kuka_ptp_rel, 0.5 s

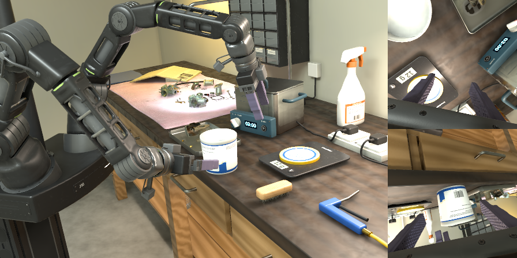R joints -6 34 -16 116 76 59 -147, 509 -4 80, 19 91 -38, -98 21 1, 110. L joints -31 42 -35 70 -15 67 6, 646 230 157, 17 27 -95, 3 96 28, 70. Torso joints 539. Camera 913 -973 537, -36 87 -33, 93 34 -11

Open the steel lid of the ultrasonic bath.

L: PTP_REL {A1 -8.09, A2 -14.49, A3 -6.38, A4 19.20, A5 -17.00, A6 -6.63, A7 -6.90}
